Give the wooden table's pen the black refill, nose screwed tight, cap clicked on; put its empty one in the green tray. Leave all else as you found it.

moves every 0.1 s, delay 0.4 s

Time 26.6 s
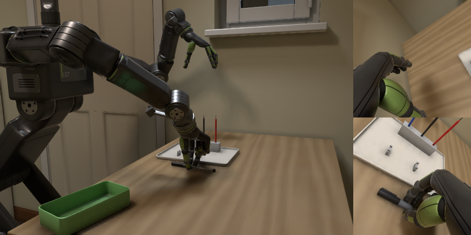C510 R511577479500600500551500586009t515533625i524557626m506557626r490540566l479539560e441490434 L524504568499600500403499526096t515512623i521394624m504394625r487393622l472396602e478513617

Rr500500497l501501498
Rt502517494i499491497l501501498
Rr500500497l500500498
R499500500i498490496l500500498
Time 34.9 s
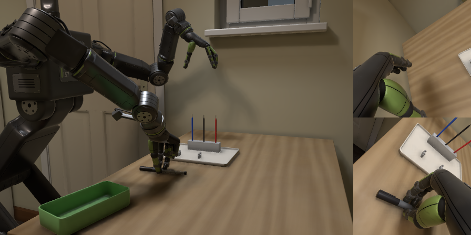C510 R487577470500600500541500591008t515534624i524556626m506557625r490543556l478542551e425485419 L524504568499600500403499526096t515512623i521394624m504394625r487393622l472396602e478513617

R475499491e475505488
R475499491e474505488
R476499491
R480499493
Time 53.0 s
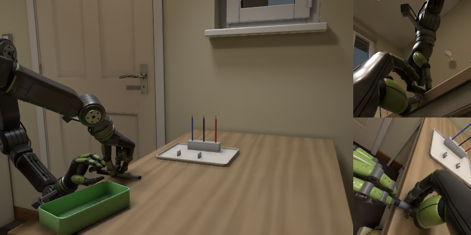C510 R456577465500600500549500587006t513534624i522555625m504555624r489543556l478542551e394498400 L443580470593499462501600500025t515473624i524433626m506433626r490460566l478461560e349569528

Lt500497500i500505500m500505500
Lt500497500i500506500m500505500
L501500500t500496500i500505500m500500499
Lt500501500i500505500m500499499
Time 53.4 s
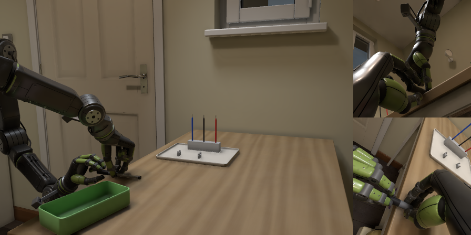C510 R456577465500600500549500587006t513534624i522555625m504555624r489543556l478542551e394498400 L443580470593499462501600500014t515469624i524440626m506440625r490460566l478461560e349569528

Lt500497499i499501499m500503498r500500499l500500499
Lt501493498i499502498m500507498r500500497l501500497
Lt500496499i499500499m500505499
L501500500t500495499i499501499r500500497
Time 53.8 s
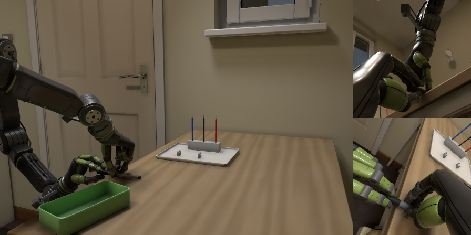C510 R456577465500600500549500587006t513534624i522555625m504555624r489543556l478542551e394498400 L443580470593499462501600500008t515467624i524446626m506442625r490460566l478461560e349569528

Lt500495498i499502499r500500497l500500497
Lt500494498m499505498
Lr500500497
Lt500489497i499505499m499508497r500500497l501499498
Lt501483494i499507497m500511495l501499498
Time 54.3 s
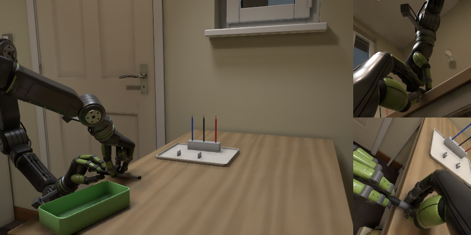C510 R456577465500600500549500587006t514534624i522555625m504555624r489543556l478542551e394498400 L443580470593499462501600500006t515466624i523447625m507443625r490460563l479461557e349569528

L501501500t501482494i499507497r500499498l500499498
Lm500511495r499499498l500499498
hold
Li498505498m498512494r499499498l500499499
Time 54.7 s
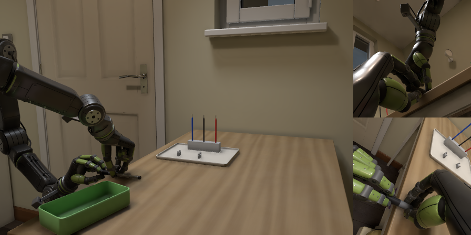C510 R456577465500600500549500587006t514534624i522555625m504555624r489543556l478542551e394498400 L443580470593499462501600500005t515465624i523448625m506443625r491460559l479460554e349569528

Ll500499499
L499500501
L496500502r500498499
L493500503t500482493i499506498m500513494
L493500503t499484494m501512494
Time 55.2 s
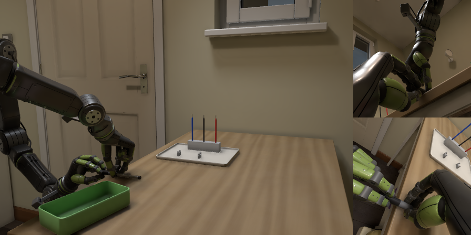C510 R456577465500600500549500587006t514534624i522555625m504555624r489543556l478542551e394498400 L443580470593499462501600500003t516464624i523449624m507443626r490459557l479459552e349569528

L495500503
Lt499482493i498506497m500515492
Lt499484494i499504498m498514493
hold
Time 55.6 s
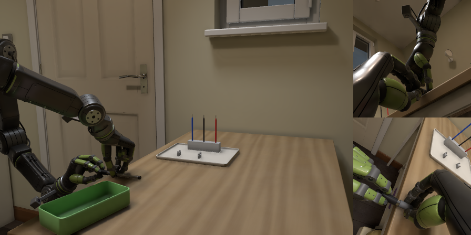C510 R456577465500600500549500587006t514534624i522555625m504555624r489543556l478542551e394498400 L441580471593500462500600500002t516463623i523449624m505443626r490457556l478458551e347569529

Li499503499
L499500500t498488496i500501500m501511494
L496500501t498491497i500499501m501510495
L496500502t497493497i500499500
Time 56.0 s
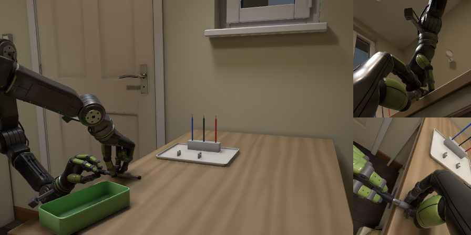C510 R456577465500600500549500587006t514534624i522555625m504555624r489543556l478542551e394498400 L440580471593499462501600500002t515463624i523450624m506443626r490457556l478458551e346569529

Lt497494498i500499500m500509495
Lt497494498
Lt498494498m500508496
Lt498494498
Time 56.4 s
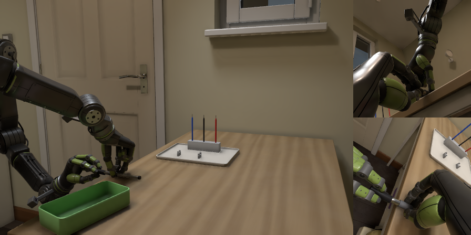C510 R456577465500600500549500587006t514534624i522555625m504555624r489543556l478542551e394498400 L439580471593500462500600500003t516463624i523449624m505442626r490457556l478458551e345569530

L499500501i500499500m500507497
L494500503t498494498
L491500504r500500501
L490500504l500500501
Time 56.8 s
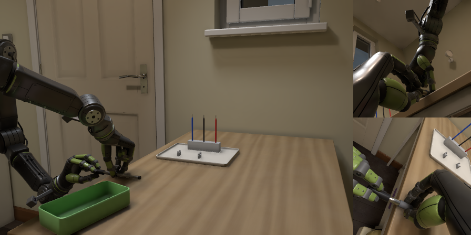C510 R456577465500600500549500587006t514534624i522555625m504555624r489543556l478542551e394498400 L438580472593499462500600500005t515465624i523449624m506443625r490457556l478458551e344569530

L493500503t499496499i500501500m500505498r500501501
L497501502t499497499r500501502l501501502
Lr500501502l501501502
Li500499500r500501502
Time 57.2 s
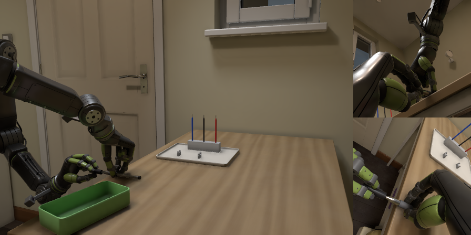C510 R456577465500600500549500587006t514534624i522555625m504555624r489543556l478542551e394498400 L436580473593500462500600500005t514466624i523448624m506443625r490457556l478458551e342569531

Lt500496499m500504498
L502497503502500502500
L503493508504501505500
L504487517507503510500
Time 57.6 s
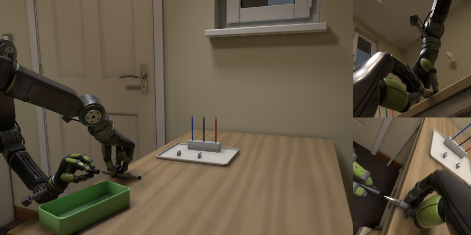C510 R456577465500600500549500587006t514534624i522555625m504555624r489543556l478542551e394498400 L434580474593500462500600500006t514467624i523449624m506443625r490458558l479459553e340568532

L506479527512505515500
L508473532515507519500
L509472532515507520500t499494498i500502500m500505498
L512473528515507520500t500493498
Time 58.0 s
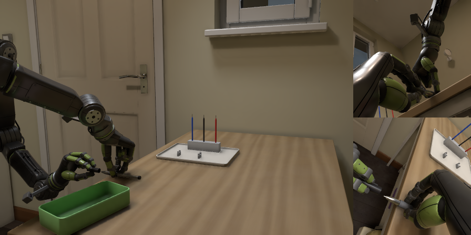C510 R456577465500600500549500587006t514534624i522555625m504555624r489543556l478542551e394498400 L434579475592504462497600503007t515467624i523447624m506443625r490459559l479459554e338568535

L517476521516507521500t500494499
L522480512516507521500t499493499r500499499l500500499
L527484504516507521500t499492498m499506497r500499498
L532486498516508521500t500491497i499502499l500499498e563494511
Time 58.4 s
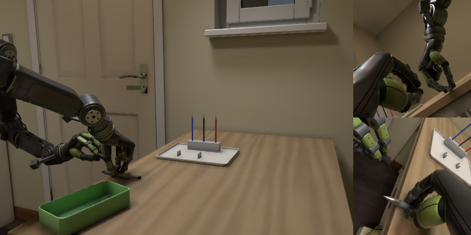C510 R456577465500600500549500587006t513534624i522555625m504555624r489543556l478542551e394498400 L437570487583536457473593524006t515467624i523448625m506444625r490459559l479459554e332560556

L536489492516508521500t500490497m499507497r500499498e575489505
L538491488516507521500e582481498
L538491488516507521500e581476490
L538491488517508521500t499492497l500500499e577473479
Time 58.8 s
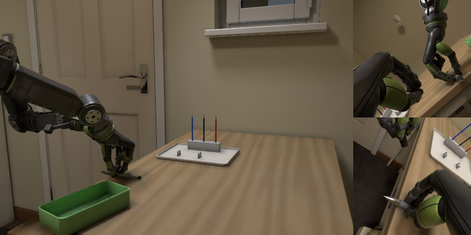C510 R456577465500600500549500587006t513534624i522555625m504555624r489543556l478542551e394498400 L445562493562568462451572549005t515466624i524448625m506443625r490458558l478459553e344556567

L538492487517508520500
L534497488514507517500
L525507490510505513500
L515517494507503508500
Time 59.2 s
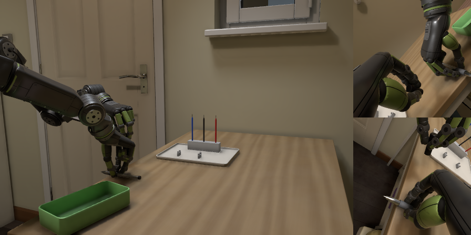C510 R456577465500600500549500587006t514534624i522555625m504555624r489543556l478542551e394497400 L460558490534591477439540569004t515465624i523449624m506443625r490457557l478458552e378548566

L506523497503501503500
L502523499
L500519500500500500500t498495499i500500501m500506497
L500511500i500500501l501500501
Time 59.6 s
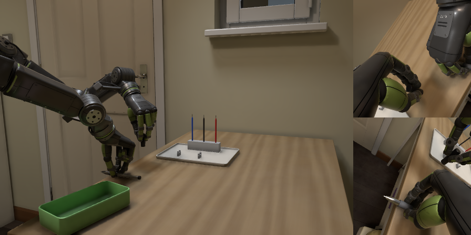C510 R457577465500600500549500587006t514534624i522555625m504555624r489543556l478542551e394497400 L474559487507600495440508580004t515465624i523449624m506443625r490457556l478458551e403538552

L500505499i500501500
Li500501499r500500501
hold
hold
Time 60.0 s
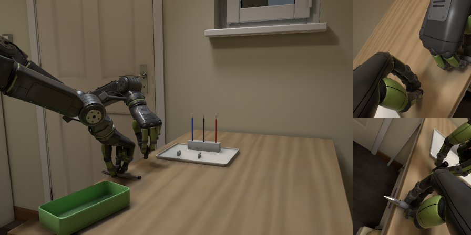C510 R457577465500600500549500587006t514534624i522555625m504555624r489543556l478542551e394497400 L475569486503600498441503581005t515466624i523448625m506443625r490457556l478458551e403539549

hold
hold
L500499500
hold
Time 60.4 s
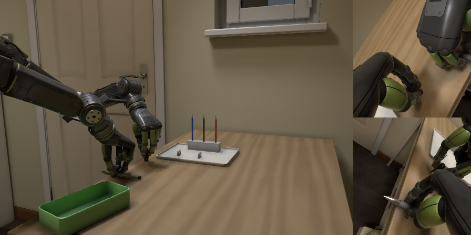C510 R457577465500600500549500587006t514534624i522555625m504555624r489543556l478542551e394497400 L475570486503600498441503581005t514466624i523449625m506444625r490457557l479458552e402540549

hold
L500502500
L500505500
L500507500
L500507499
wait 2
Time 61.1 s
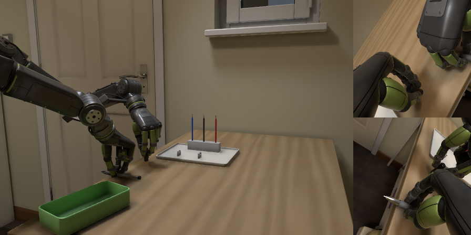C510 R457577465500600500549500587006t514534624i522555625m504555624r489543556l478542551e394497400 L475570486503600498441503581005t514466624i523449625m506444625r490457557l479458552e402540549

hold
L500501500
L500502500t500493498
hold
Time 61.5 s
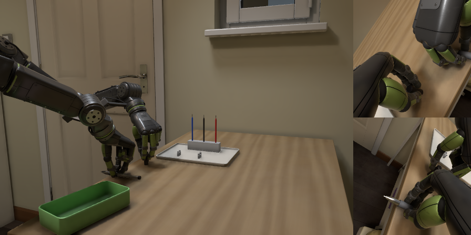C510 R457577465500600500549500587006t514534624i522555625m504555624r489543556l478542551e394497400 L475573486503600498441503581005t514466624i523449625m506444625r490457557l479458552e402540549

hold
hold
L500501500
L500502500
hold
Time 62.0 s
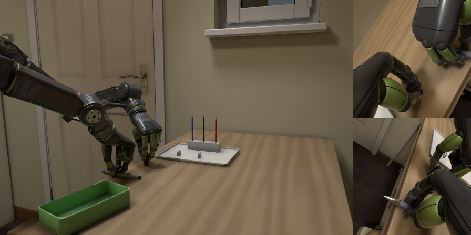C510 R457577465500600500549500587006t514534624i522555625m504555624r489543556l478542551e394497400 L475573486503600498441503581005t515466624i523449625m506444625r490457557l479458552e402541549

hold
hold
Lt500497499m500503499
Lt500501500m500501500
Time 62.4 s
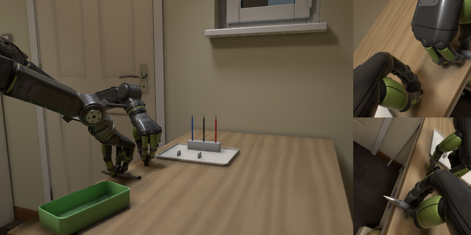C510 R457577465500600500549500587006t514534624i522555625m504555624r489543556l478542551e394497400 L475574486503600498441503581005t515466624i523449625m506444625r490457557l479458552e401541549

Lt500502500i500498500m500498500
Lt500504500i500495500m500496500
Lt500507500i502487501m500491500r500500502l500501501
Lt500505500i500488501r500502503l501502503
Lt500501500m500496500r500501503l501503503
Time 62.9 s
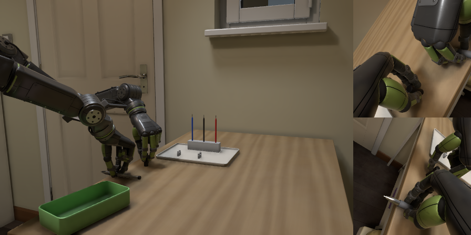C510 R457577465500600500549500587006t514534624i522555625m504555624r489543556l478542551e394497400 L475574486503600498441503581007t515468624i523449625m506443626r490457557l479458552e401541549

Lr500503504l500501505
Li500499500r500502504
hold
Lr500500502l500500502
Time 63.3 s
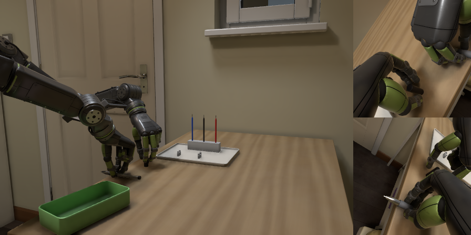C510 R457577465500600500549500587006t514534624i522555625m504555624r489543556l478542551e394497400 L475574486503600498441503581023t515473624i524437625m506435626r490458560l479460554e401541549

Lr500500502
hold
L500496499
L500490499
L500480500l501500501
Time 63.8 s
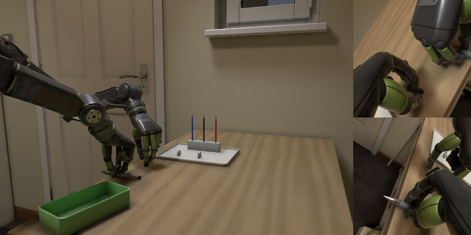C510 R457577465500600500549500587006t514534624i522555625m504555624r489543556l478542551e394497400 L475574486503600498441503581022t515472624i524435625m506435626r490460565l478461559e401541549

L500470500
L500469500
L500476500
L500486500
L500494499
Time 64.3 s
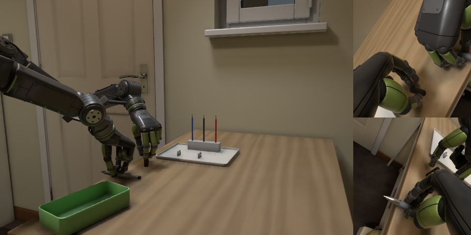C510 R457577465500600500549500587006t514534624i522555625m504555624r489543556l478542551e394497400 L475569486503600498441503581022t515472624i524435625m506435626r490460566l479461559e402540549

hold
hold
hold
Lt500501501i500498501
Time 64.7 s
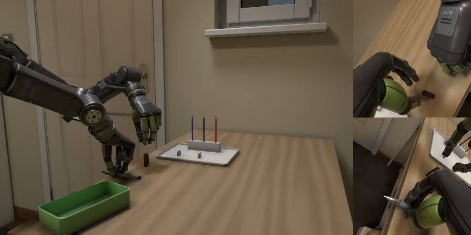C510 R457577465500600500549500587006t514534624i522555625m504555624r489543556l478542551e394497400 L475559486503600498441503581022t515472624i524435625m506435626r490460566l479461560e405536550

L500499500t500509502i499488503m500508494
Lt499523502i497474502m499519477
Lt500534499i494467498m500520461
Lt500531497i495472496m500512463
Li496484496m501504476
Li497494498m501500488
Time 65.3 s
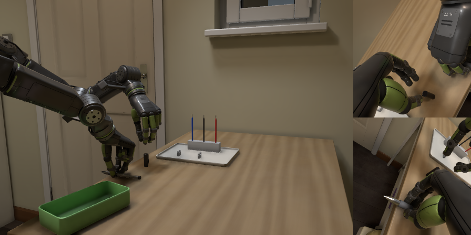C510 R457577465500600500549500587006t514534624i522555625m504555624r489543556l478542551e394497400 L475559486503600498441503581025t515474625i524431627m506437624r490460566l479461560e405536550

Lm500500493
hold
Lt500492501i499508501
L498500500498496500500t500484501i499517501
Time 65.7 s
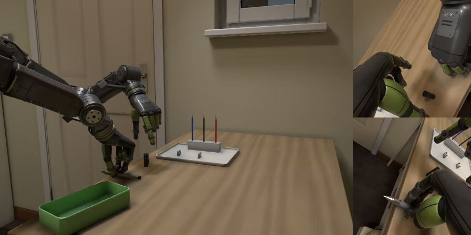C510 R457577465500600500549500587006t514534624i522555625m504555624r489543556l478542551e394497400 L475559486503600498441503581070t515510624i517395624m506457580r490460566l479461560e405536550

L495501501496492501500t500485501i499516501
L490501502493486501500t500488500i500513500
L485501503490480502500t500487500i500513500
L483501503489477503500t500486500i500513500
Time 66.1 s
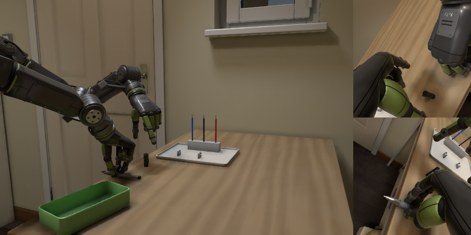C510 R457577465500600500549500587006t514534624i522555625m504555624r489543556l478542551e394497400 L475559486503600498441504580064t515507624i515400625m506457574r490460566l479461560e405536550

L483502503489477502500t500488500i500512500
L483502503489477502500t500490500i500512500
L483502502489476503500t500491500i500505500
L482502502489476503500t500492500i500505500
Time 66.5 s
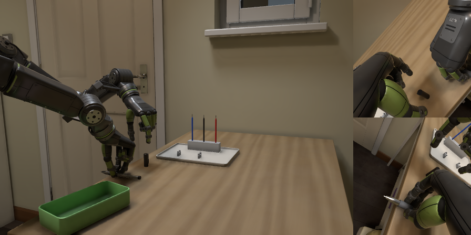C510 R457577465500600500549500587006t514534624i522555625m504555624r489543556l478542551e394497400 L471559487503599489426510566040t515492624i515417625m506457574r490460566l479461560e399541554

L482503502488477503500t500499499i500504499r500499500
L482503502488477503500t501496498i501510498m500500498r500499498l500500498
L482502502489477503500t500499500i500501500m500499500r500499500l500500499
L482502502489476503500t500494500i500503500m500500499r500500499
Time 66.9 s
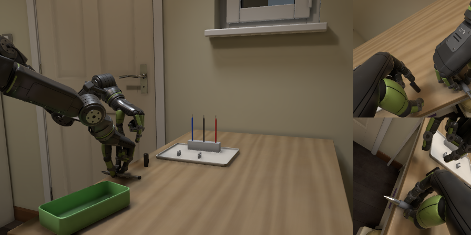C510 R457577465500600500549500587006t514534624i522555625m504555624r489543556l478542551e394497400 L463560487507596473407516534019t515478625i515431625m506457574r490460566l479461560e388549556

L482503502489476502500t501492499i501505499m500500497r500500497l500500498
L483503501489477502500t500501500i499500500m500500501r500500501l500500501
R499510499 L483503500489477503500t500503501i499497501
L484505497489477503500m500500502e475512469
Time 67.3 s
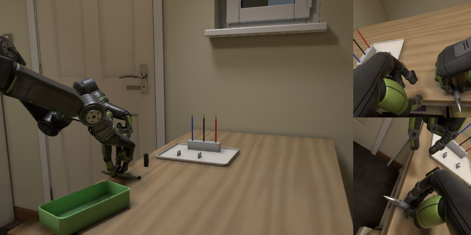C510 R456577465500600500549500587006t514534624i522555625m504555624r489543556l478542551e394498400 L455560488515590460401515497011t515473623i516437624m506457573r490459565l479461559e375558552

L487507492489477503500m500500501e483507476
L492509485489477503500e494504480
L497511480489477503500e502502479
L499512477489477503500e506501476
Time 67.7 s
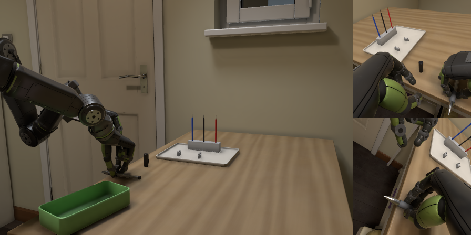C510 R456577465500600500549500587006t514534624i522555625m504555624r489543556l478542551e394498400 L447561489530582452411506456011t515472624i515435625m506457573r491460566l479461559e358567538

L500512475489477503500e509500475
L500512475489477502500e511499475
L500512477490478502500e508499472
L503512482492485502500e503499476
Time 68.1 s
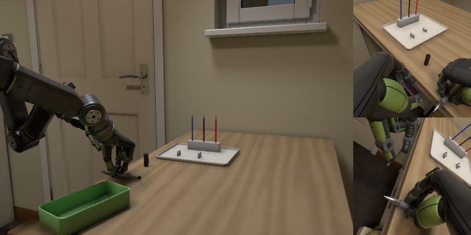C510 R456577465500600500549500587006t514534624i522555625m504555624r489543556l478542551e394498400 L444565483542576451428495430012t515472625i515434626m506457574r490459566l479461560e357568531

L507512488495492501500e502499485
L508512494e504499495
L508510497e507499502
L505505499e506499503
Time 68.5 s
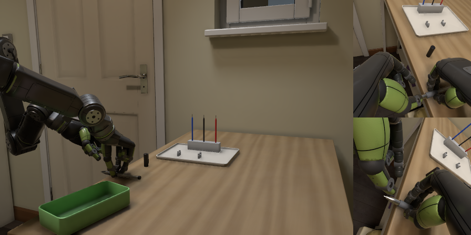C510 R456577465500600500549500587006t514534624i522555625m504555624r489543556l478542551e394498400 L444570473557570456457480412012t515472625i515434626m506457574r490459566l479461560e360568520

L502502500e502499501
Le501499500
hold
hold
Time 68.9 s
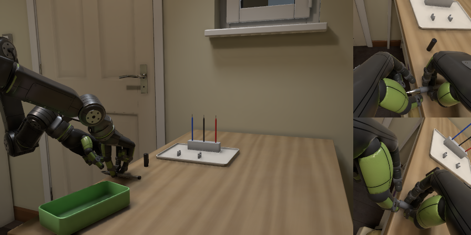C510 R456577465500600500549500587006t514534624i522555625m504555624r489543556l478542551e394498400 L447575469559569458463476410012t515472625i515434626m506457574r490459566l479461560e363567517

hold
hold
L501500501
hold
L501500500
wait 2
L501502500t500497499i500503499e503499502
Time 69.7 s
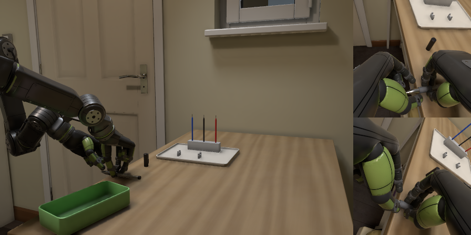C510 R456577465500600500549500587006t514534624i522555625m504555624r489543556l478542551e394498400 L447575469559569457463476410012t515472625i515434626m506457574r490459566l479461560e362567517

L502504500t501492498i501507498m500499499r500500499l500500499e506499505
L502505500t500497500i500502500m500499500r499500500l501500500e507499507
L502504499t500495499i500504499m500500499r500500499l500500499e506499506
L501502500t500494498i501506498m500500497r500500497l500500497e504499503
Lt500502501i500498501m500500501r500500501l500500501e502500501
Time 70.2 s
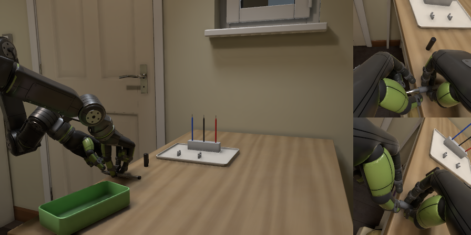C510 R456577465500600500549500587006t514534624i522555625m504555624r489543556l478542551e394498400 L448576469559569458463476410010t515471624i515435625m506457574r490459566l479461560e363567517

Lt500501500i500500501m500500501r500500501l500500501
L501500500t500497499i500503499m500500499r500500499l500500499
Lt500497501i500503501m500500501r500500501l500500501
Lt500499501i500502501l500500501
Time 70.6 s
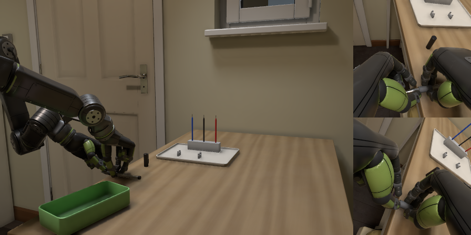C510 R456577465500600500549500587006t514534624i522555625m504555624r489543556l478542551e394498400 L448577469559569458463476410000t516464622i516442623m506457571r490460564l479461558e365567520

Lt500500501
Lt500497500i501505500
Li501505500
Lt500497501i501506500
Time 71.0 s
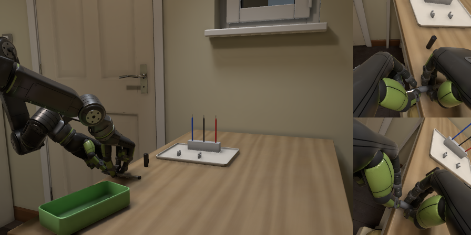C510 R456577465500600500549500587006t514534624i522555625m504555624r489543556l478542551e394498400 L448577469559569457463476410000t515464624i516442625m506457573r490460565l478461559e365567520

Lt499500500
Lt500494498i501508497m500500499r500500499l501500499
Li501507497m500500498r500500497l501500498
Lt501491497i501508497m500500497l501500497
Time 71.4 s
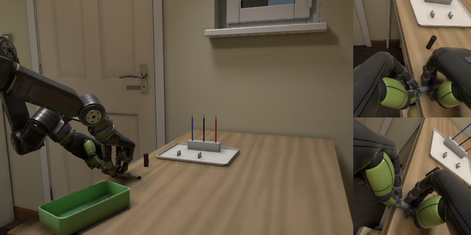C510 R456577465500600500549500587006t514534624i522555625m504555624r489543556l478542551e394498400 L448577469559569457463476410000t516462624i517445626m506457574r490460566l478461560e365567520

Lt500492498i501508498m500500497r500500497
Lt500491497i501509497m500500497r500500497l500500498
L500503499t500490497i501510496m500500497l500499498
L500505499t500492497i501510496r500499498
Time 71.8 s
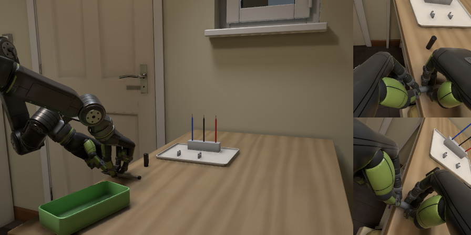C510 R456577465500600500549500587006t514534624i522555625m504555624r489543556l478542551e394498400 L448577469559569457463476410000t515460624i517449625m506457573r490460564l479461558e365567520

L500506498t500490497i502511496l500499499
L500508498t500489496i502512495
Lt500488496i502513495
Lt501487495i503514494
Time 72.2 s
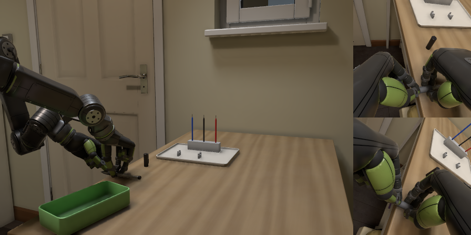C510 R456577465500600500549500587006t514534624i522555625m504555624r489543556l478542551e394498400 L448577469560568457463476410000t516458623i517451625m506457568r490460561l479460555e365567520

Lt501486494i503515493
Lt501485494i503516493
L500508498500500502500t501484493i503517492
L500510498495500504500t501482492m500499499r499500499l500500499e502499506
